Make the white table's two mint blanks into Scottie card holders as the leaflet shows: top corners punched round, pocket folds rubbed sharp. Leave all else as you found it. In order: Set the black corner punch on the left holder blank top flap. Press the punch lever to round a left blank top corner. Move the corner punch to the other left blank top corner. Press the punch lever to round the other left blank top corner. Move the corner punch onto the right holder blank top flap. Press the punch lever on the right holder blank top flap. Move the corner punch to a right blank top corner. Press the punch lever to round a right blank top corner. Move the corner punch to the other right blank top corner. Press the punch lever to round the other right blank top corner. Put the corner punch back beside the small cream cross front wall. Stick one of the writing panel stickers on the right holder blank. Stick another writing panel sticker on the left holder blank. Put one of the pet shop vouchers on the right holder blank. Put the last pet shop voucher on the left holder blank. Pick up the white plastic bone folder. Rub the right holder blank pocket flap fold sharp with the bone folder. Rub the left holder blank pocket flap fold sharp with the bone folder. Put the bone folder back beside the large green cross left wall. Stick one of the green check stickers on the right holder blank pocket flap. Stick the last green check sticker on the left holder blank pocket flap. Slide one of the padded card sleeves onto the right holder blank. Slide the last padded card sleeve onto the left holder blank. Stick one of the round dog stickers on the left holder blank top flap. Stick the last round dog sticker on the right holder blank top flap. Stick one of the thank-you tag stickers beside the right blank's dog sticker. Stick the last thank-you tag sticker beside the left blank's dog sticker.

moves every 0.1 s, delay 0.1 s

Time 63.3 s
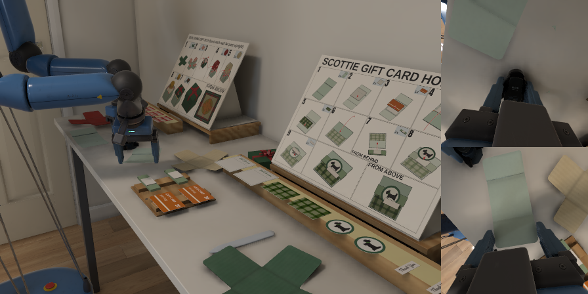C520 R443604509500594533600500501086e364543477 L423611558500600500569500572042e346543579

L500493500
L500486501
L499478501
R500500500501500500500 L499472500
R500503500505500500500 L500475499
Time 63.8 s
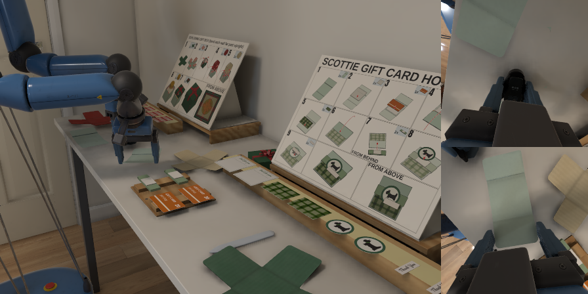C520 R443604509500594533600500501086e364543477 L423605558500600500569500572042e345543579

R499506500508500500500 L500483500
R497508504511501500500 L500491500
R494508509512501500500
R490506515508500500500
R488504518
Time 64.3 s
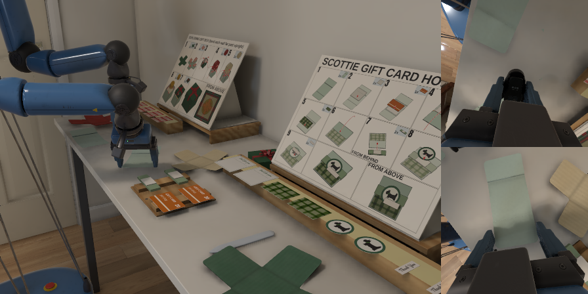C520 R441608511500588548600500500086e363543476 L423597558500600500569500572042e345543579

R491503514
R495503507500500500510
hold
R500501500
hold
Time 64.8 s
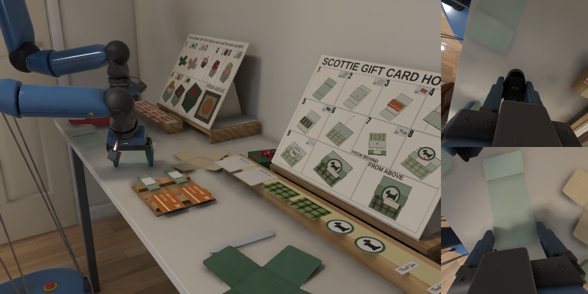C520 R437610517500587550600500500094e360543476 L422597558500600500569500572042e345543579

hold
hold
L506500502500508500500
L514501504500518500500
L522502506500529500500
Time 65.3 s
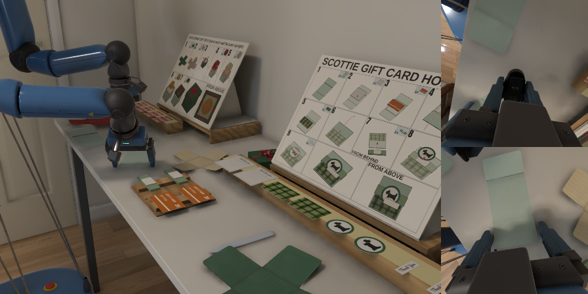C520 R437610517500587550600500500094e360543476 L423597558500600500571500571042e346543579

R500500500500500500488 L528503507500537500500
L530503508500541500500
L530502509500542500500
L530502509500542499500
L530502509500541499500
